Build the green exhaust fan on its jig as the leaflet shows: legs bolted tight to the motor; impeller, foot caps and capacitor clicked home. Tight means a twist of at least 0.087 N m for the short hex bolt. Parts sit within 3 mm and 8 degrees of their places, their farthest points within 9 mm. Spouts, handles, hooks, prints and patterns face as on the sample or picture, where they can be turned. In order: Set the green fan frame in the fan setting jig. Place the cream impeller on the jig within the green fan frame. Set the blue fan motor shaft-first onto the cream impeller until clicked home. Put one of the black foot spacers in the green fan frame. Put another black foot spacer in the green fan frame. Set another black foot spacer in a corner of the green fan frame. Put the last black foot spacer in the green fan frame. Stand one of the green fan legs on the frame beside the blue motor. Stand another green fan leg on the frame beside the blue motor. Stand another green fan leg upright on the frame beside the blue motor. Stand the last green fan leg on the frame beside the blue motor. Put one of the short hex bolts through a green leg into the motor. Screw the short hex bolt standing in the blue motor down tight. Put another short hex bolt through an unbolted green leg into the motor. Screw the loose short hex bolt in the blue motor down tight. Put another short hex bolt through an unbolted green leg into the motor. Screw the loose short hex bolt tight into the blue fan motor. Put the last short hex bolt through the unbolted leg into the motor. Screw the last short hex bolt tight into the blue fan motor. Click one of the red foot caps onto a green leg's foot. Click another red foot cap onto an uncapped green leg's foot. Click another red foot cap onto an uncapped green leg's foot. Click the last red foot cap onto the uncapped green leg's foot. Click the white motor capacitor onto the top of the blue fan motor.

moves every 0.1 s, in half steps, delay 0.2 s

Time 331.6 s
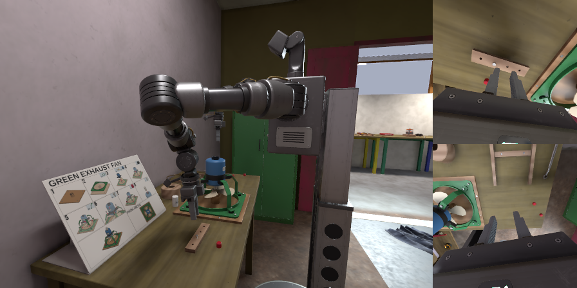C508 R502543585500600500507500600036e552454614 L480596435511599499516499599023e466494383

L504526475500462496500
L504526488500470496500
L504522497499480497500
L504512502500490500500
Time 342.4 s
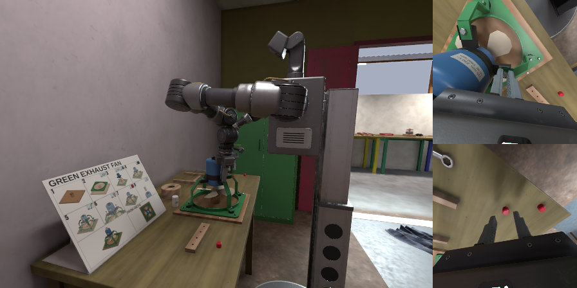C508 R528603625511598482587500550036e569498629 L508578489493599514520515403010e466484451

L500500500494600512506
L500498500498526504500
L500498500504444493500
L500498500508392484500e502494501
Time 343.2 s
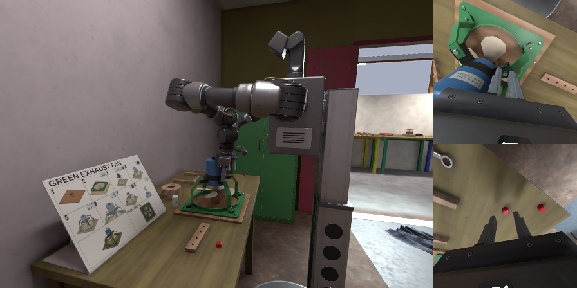C508 R528603625511598481587500550036e569498629 L507578489493599514498514401015e466483451

L500498500510382485500e501494503
L500500500511380483500
L500500500509380482500
L500502500509380482500
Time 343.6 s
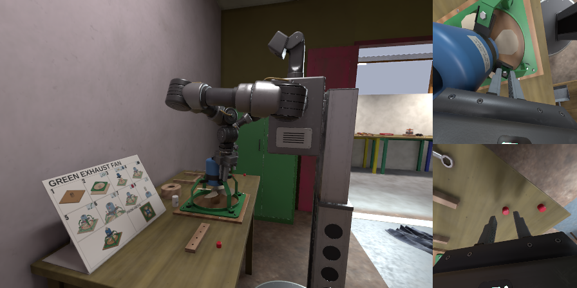C508 R528603625511598481587500550036e569498629 L508577489492599514572515433015e466483451

L500500500508380484500e503494506
L500500500508380484500
L500498500508380484500
L500498500509380482500
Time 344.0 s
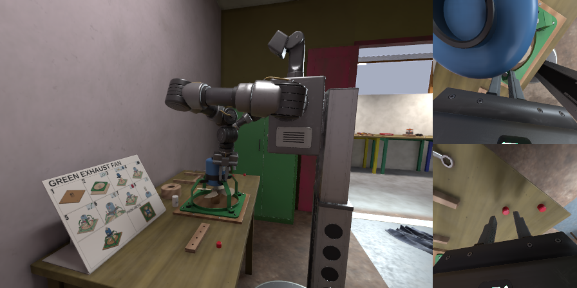C508 R528603625511598482587500550036e569498629 L507577489493599514599506509015e466483451

L501500498509380482500e500496500
L499500497508380484500
L500500500508380484500
L502500501508380484500
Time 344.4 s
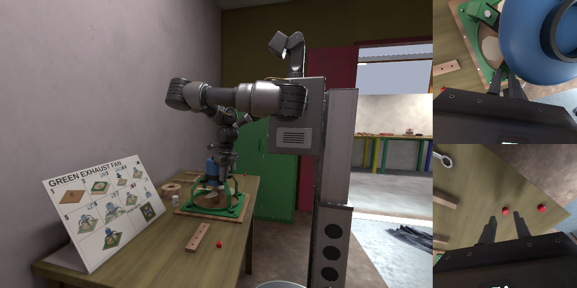C508 R528603625511598481587500550036e569498629 L508577489493599514561493579015e466483451

L500500500511378483500e502498501
L500500500511380483500
L500500500508382484500
L500500500508382484500
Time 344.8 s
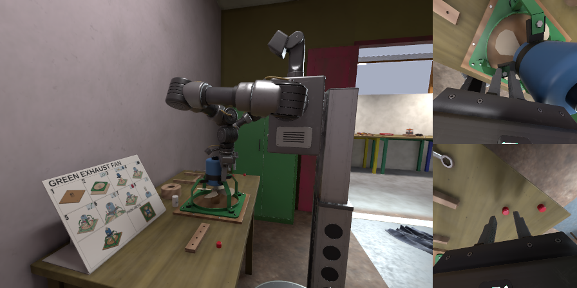C508 R528603625511598481587500550036e569498629 L508577489492599514481485597015e466482451

L500500500509378482500
L500502500509380482500e502498501
L500502500509378482500
L500500500509380482500
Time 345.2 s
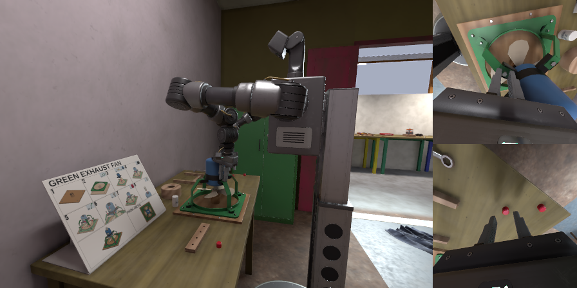C508 R528603625511598481587500550036e569498629 L507577489492599514415486551015e466482451

L501500498508388484493
L501500498506428489500
L500500500502472496500
hold
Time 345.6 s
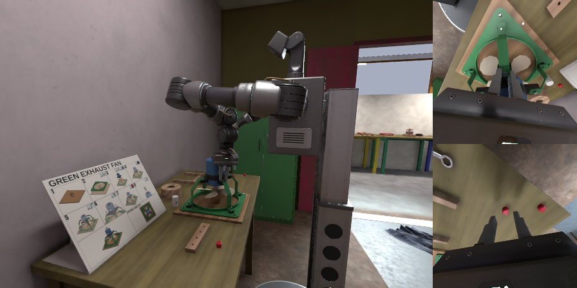C508 R528603625511598482587500550036e569498629 L507578489492599514404497472015e466482451

hold
hold
hold
L500500500496544507500
L500500500494588512500e501496503
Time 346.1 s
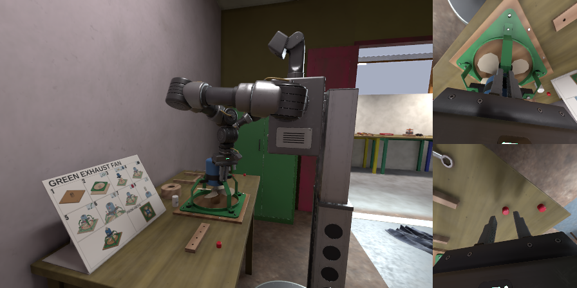C508 R528603625511598482587500550036e569498629 L508578489492599514408498460010e466482451

L500500500492610516500
L500500500492612516500
L500500500492614516500
L498500499492614516500e502498501
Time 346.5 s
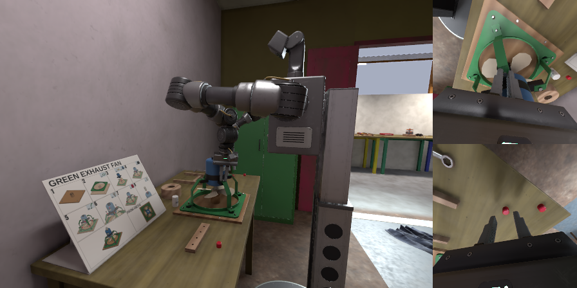C508 R528603625511598481587500550036e569497629 L508578489492599514401492506010e467482451

L498500499492612516500
L498500499491614518500
L498500499491614518500
L500500500492614516500
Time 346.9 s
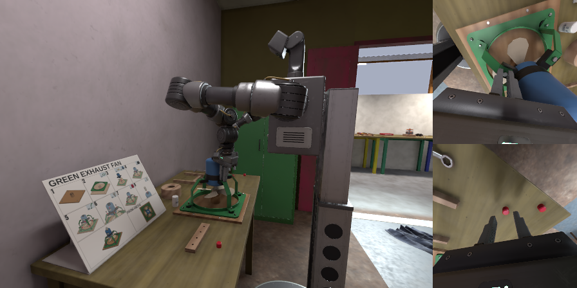C508 R528603625511598482587500550036e569498629 L508578489493599514435485574009e466482451

L500500500492612516500e501500503
L500500500492614516500
L499502502493614517500
L499502502492612516500e498498499
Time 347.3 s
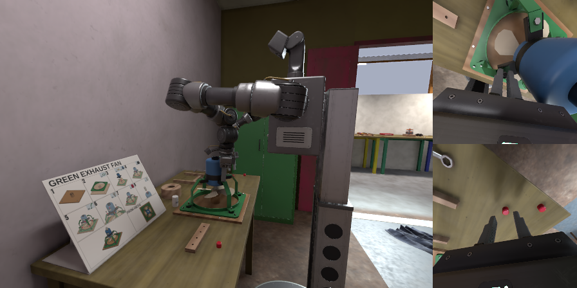C508 R528603625511598481587500550036e569498629 L508578489493599513498487599009e466483451

L499502502492612516500
L499500502492612516500
L499500502493612514500
L499500502493614514500
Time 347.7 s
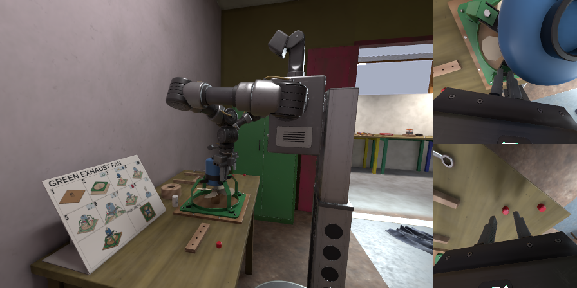C508 R528603625511598482587500550036e569497629 L508578489492599513576497565009e467482452

L500500500492614516500e500502500
L500500500493614517500
L500500500492612516500e503498504
L500502500492612516500
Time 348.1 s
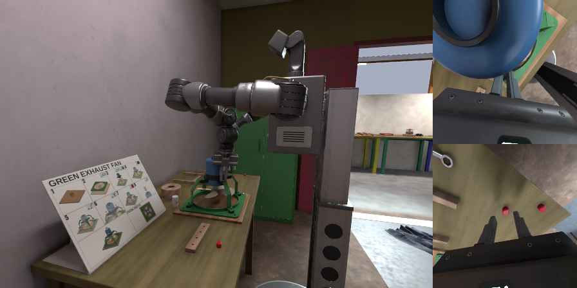C508 R528603625511598482587500550036e569497629 L508578489493599514599508492009e466483451

L500502500492612516500
L500502500492614516500
L500502500492614516500e501498503
L500502500492614516500
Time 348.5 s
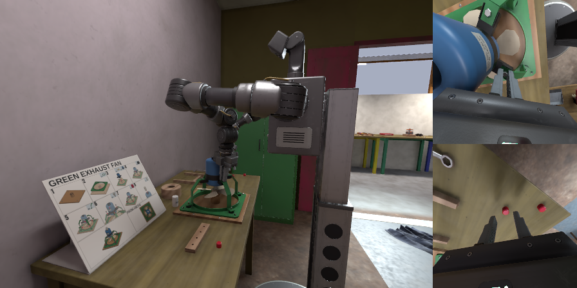C508 R528603625511598482587500550036e569498629 L508578489493599514564515425009e466483451

L500502500492612516500
L500502500492614516500
L500502500492614516500
L500502500493598514507
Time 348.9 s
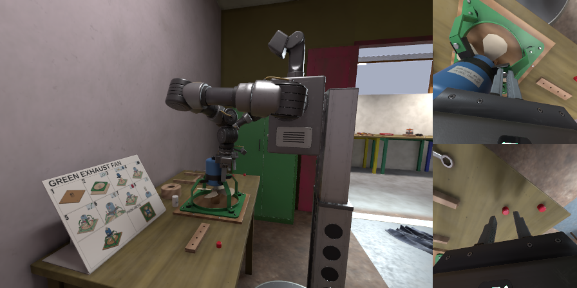C508 R528603625511598481587500550036e569498629 L508578489492599514491513401009e466483451

L500500500498524504500e500498500
L500500500505440491500
L500498500508392484500
L500498500508382484500e501490503
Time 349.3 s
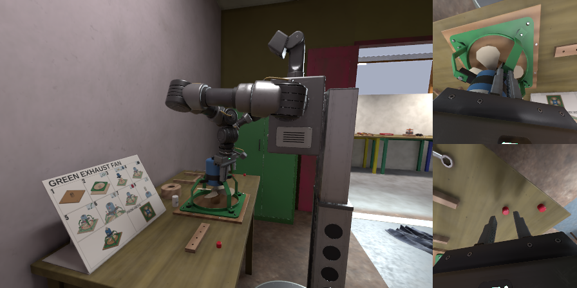C508 R528603625511598482587500550036e569498629 L508578489492599514436506423009e466484451

L501498498508380484500
L500498500510380485500
L500498500511380483500
L500498500511378483500
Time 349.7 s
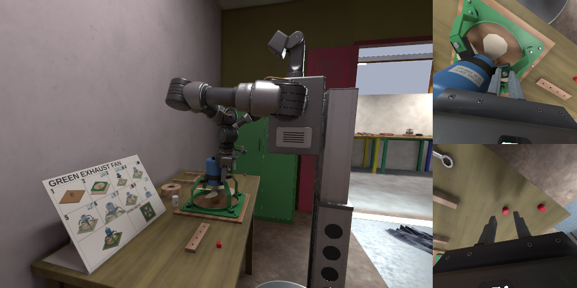C508 R528603625511598482587500550036e569497629 L507578489492599513512514402016e466483451

L499500497509380482500e502496501
L501500498509380482500
L500498500509380482500
L502498501508380484500
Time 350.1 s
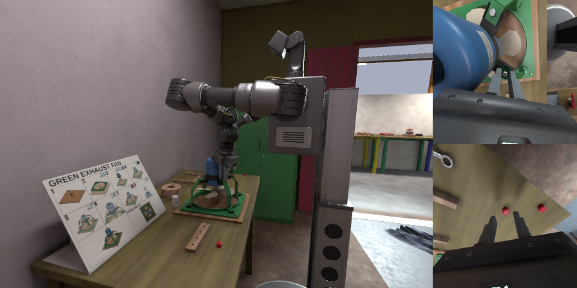C508 R528603625511598482587500550036e569498629 L507577489492599514582514444016e466483451

L500500500508382484500
L500500500508380484500e501496503
L498500499509380482500
L500500500508380484500
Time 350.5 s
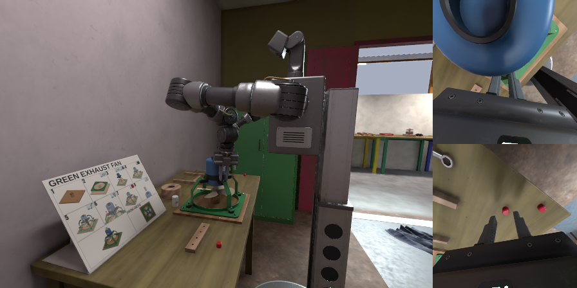C508 R528603625511598482587500550036e569498629 L508577489492599514599506513016e466483451

L500500500510380485500e501498503
L500500500510380485500
L501500498509382482500e502494501
L501500498509380482500
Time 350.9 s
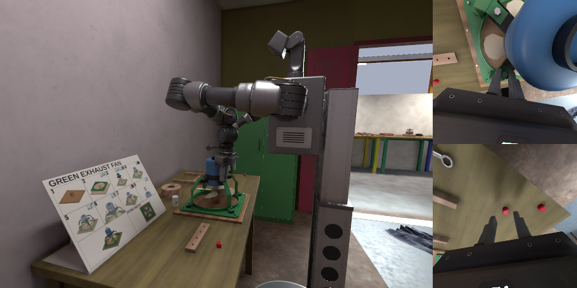C508 R528603625511598482587500550036e569498629 L507577489492599514557493582016e466482451

L500500500509380482500
L500502500508380484500
L500502500508380484500
L500502500508380484500e501498503
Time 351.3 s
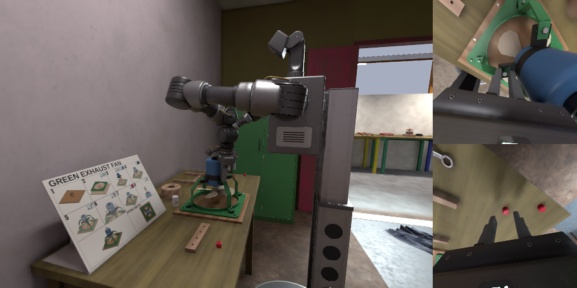C508 R528603625511598481587500550036e569497629 L508577489492599514468484593016e466482451

L500502500509380482500
L500500500509380482500
L500500500509380482500e502498501
L500500500508388484492
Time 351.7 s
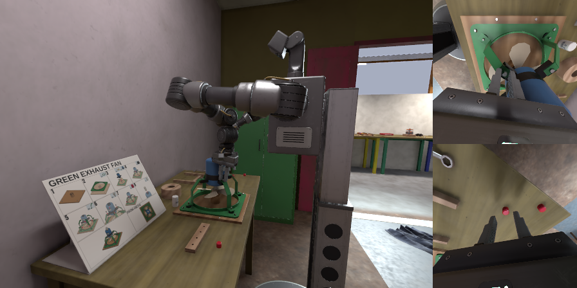C508 R528603625511598481587500550036e569498629 L507578489492599514413487548016e467482451

L500500500505428491500
L501500498502472496500
hold
hold
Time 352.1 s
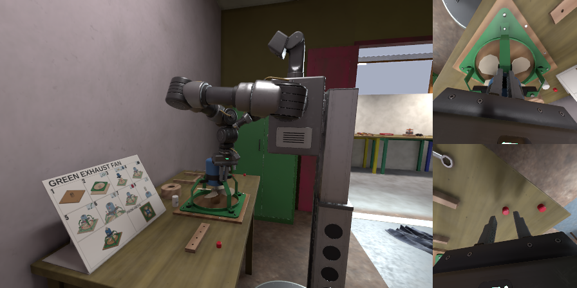C508 R528603625511598482587500550036e569498629 L507578489493599514404497471011e467482452

hold
hold
L500500500496546507500
L500500500494592512500
L500500500492618516500e500500500
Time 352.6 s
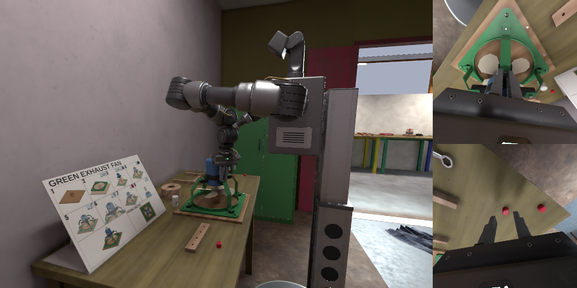C508 R528603625511598481587500550036e569498629 L507578489492599514406497467010e467482452

L500500500491620518500
L498500499491620518500
L498500499491620518500
L498500499491618518500e500500500
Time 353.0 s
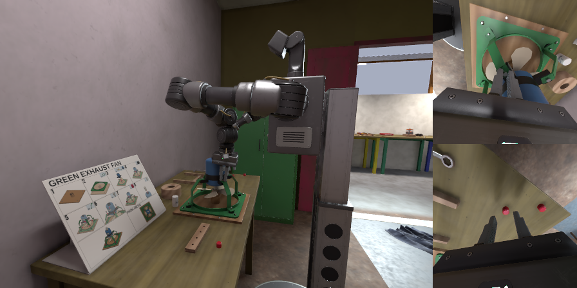C508 R528603625511598482587500550036e569497629 L508578489493599514404489526010e466482451

L498500499493618519500
L498500499493618519500e503496506
L499500502491620518500
L500500500491620518500
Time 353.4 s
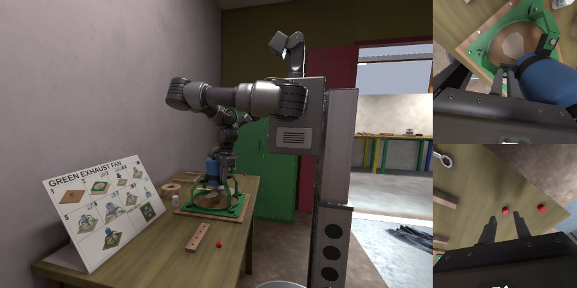C508 R528603625511598482587500550036e569498629 L508578489493599514465485592010e466483451

L500502500492620516500
L500502500492618516500e500498500
L500502500492618516500
L500500500491618518500
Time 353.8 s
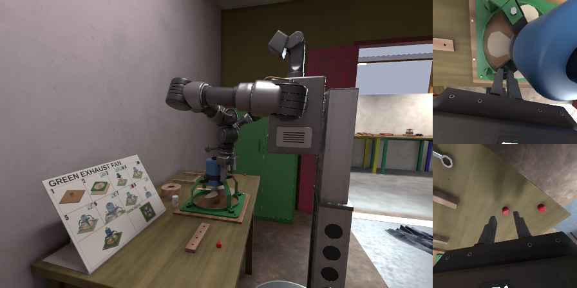C508 R528603625511598481587500550036e569498629 L507578489492599514547491588009e466483451

L500500500491618518500
L500500500492620516500
L500500500492620516500e499500497
L500500500492618516500
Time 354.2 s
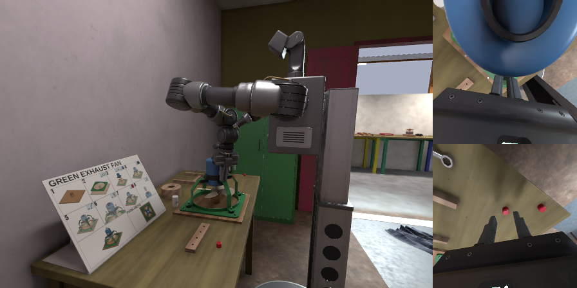C508 R528603625511598482587500550036e569498629 L507578489492599514596504526009e467483452

L500500500491620518500
L500500500491618518500
L500502500491618518500e501502503
L499502502491620518500
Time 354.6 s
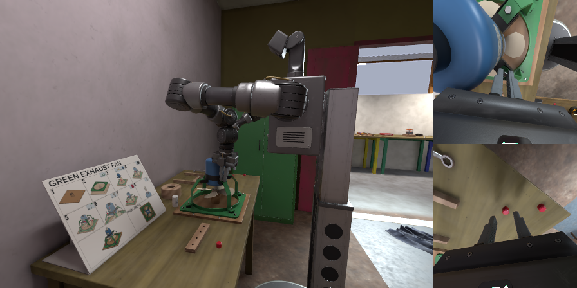C508 R528603625511598482587500550036e569498629 L508578489493599514583514447009e466483451

L499502502492620516500
L499502502492620516500e500498500
L497502501491620518500
L497502501491620518500
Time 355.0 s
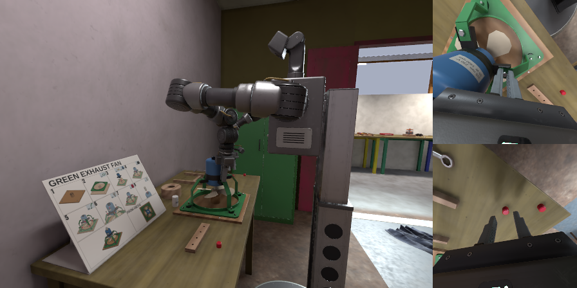C508 R528603625511598482587500550036e569498629 L508578489492599514516515402009e466484451

L499502502493604514507
L499500502498528504500
L500500500506444492500
L501498498509392487500e501492503
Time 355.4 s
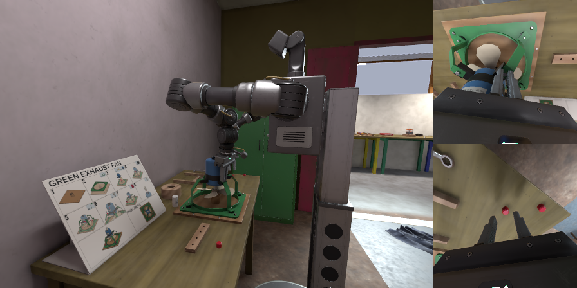C508 R528603625511598481587500550036e569497629 L508578489492599513440506420010e466483451

L501498498508380484500
L501498498509380482500
L503498499509380482500
L500498500509380482500
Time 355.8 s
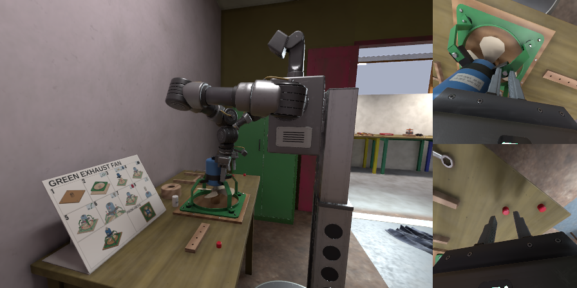C508 R528603625511598482587500550036e569497629 L507578489492599514492513401016e467482452

L500498500509380482500e502494501
L500498500510380485500
L501498498508380484500
L500500500509380482500
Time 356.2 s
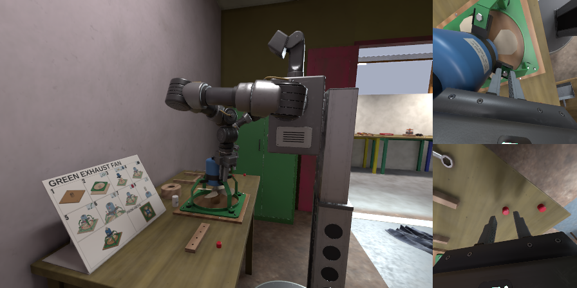C508 R528603625511598482587500550036e569498629 L507577489493599514568515428016e466483451

L500500500509380482500e502498501
L498500499508380484500
L500500500508380484500
L500500500508380484500
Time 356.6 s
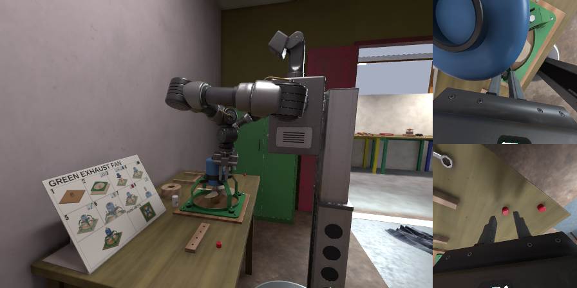C508 R528603625511598481587500550036e569498629 L508577489493599514599508492016e466482451

L501500498511378483500e503496504
L501500498510380485500
L500500500508382484500
L500502500509382482500
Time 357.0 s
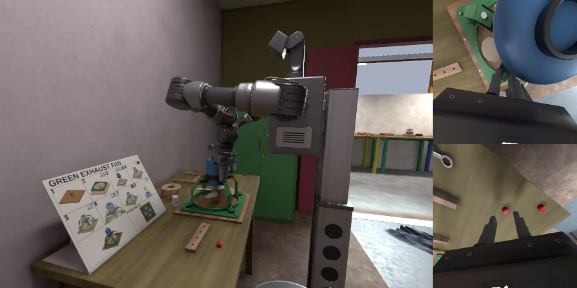C508 R528603625511598481587500550036e569498629 L507577489492599514565494576016e466482451

L500500500509380482500
L500500500508380484500e501494503
L500502500508380484500
L500502500508380484500
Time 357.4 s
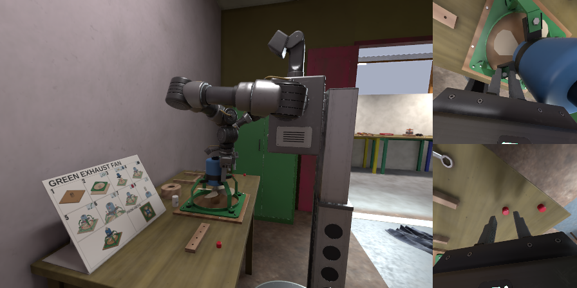C508 R528603625511598481587500550036e569497629 L508578489492599514498486599016e466482451

L501502498509380482500
L498502499509378482500e499500497
L498502499509380482500
L500502500508380484500
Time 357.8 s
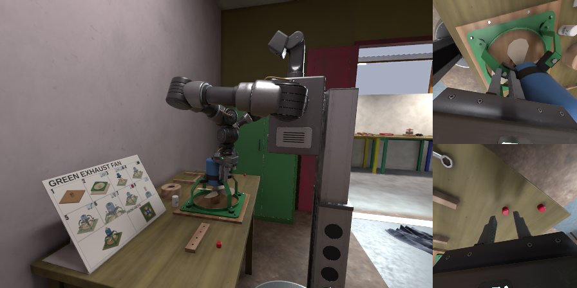C508 R528603625511598481587500550036e569498629 L508578489492599514425485565016e467482452

L502502501508388484492
L502500501507428490500
hold
L498500499500496500500
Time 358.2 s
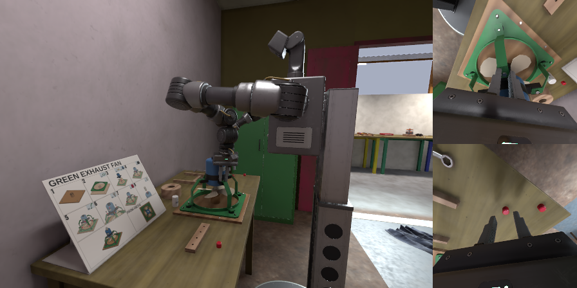C508 R528603625511598482587500550036e569498629 L508578489493599514403496478016e467482451

hold
hold
hold
hold
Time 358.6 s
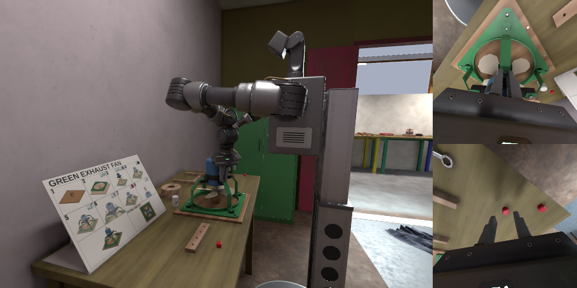C508 R528603625511598482587500550036e569498629 L508578489492599514406498466010e466483451

L500500500496546507500e501494503
L500500500493592514500
L500500500491618518500
L499500497491620518500e500498500
L499500497491620518500
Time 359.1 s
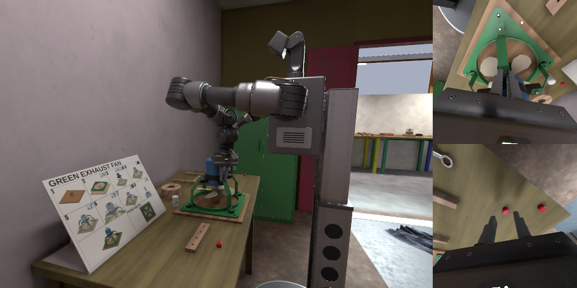C508 R528603625511598482587500550036e569498629 L508578489493599514400493495010e467482452

L498500499491618518500
L498500499491620518500
L498500499491620518500e501498503
L498500499491620518500
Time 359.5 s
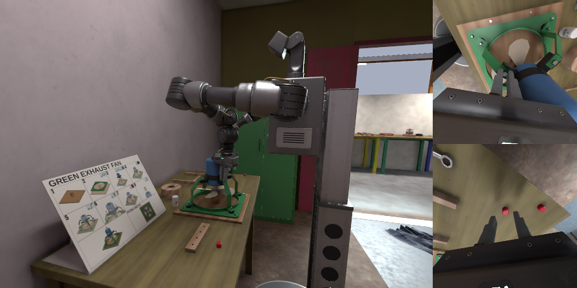C508 R528603625511598481587500550036e569498629 L508578489493599514430485570009e467482451

L497500501491620518500
L497500501493620519500e500500500
L497500501493620517500
L497500501492620516500
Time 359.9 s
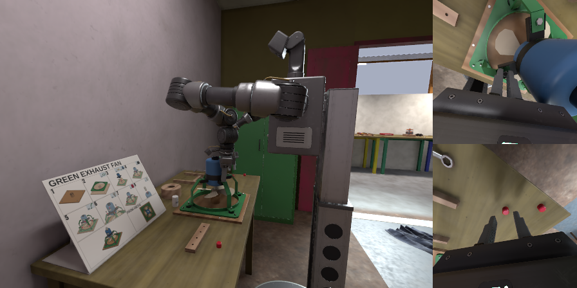C508 R528603625511598481587500550036e569498629 L508578489493599513506487599009e467482452

L497500501492618516500e503498504
L499500502493618519500
L499500502493620519500
L499500502492620516500
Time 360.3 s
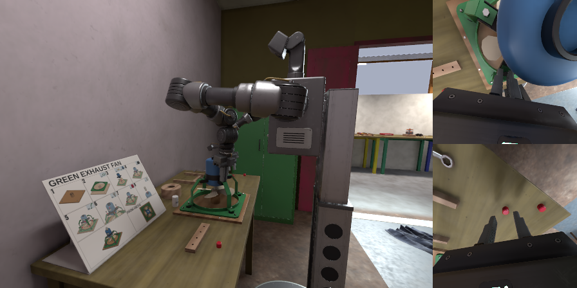C508 R528603625511598482587500550036e569498629 L508578489493599513577497563009e466482451

L499500502492620516500
L499500502492618516500e500498500
L499500502493620519500
L499500502491620518500
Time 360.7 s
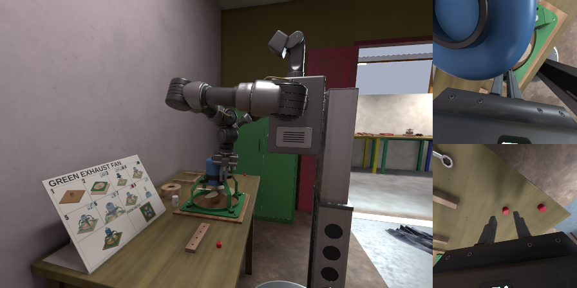C508 R528603625511598482587500550036e569498629 L508578489493599513600508496009e466483451

L499500502492618516500
L499500502492620516500e502498501
L499500502493620517500
L499500502493620519500
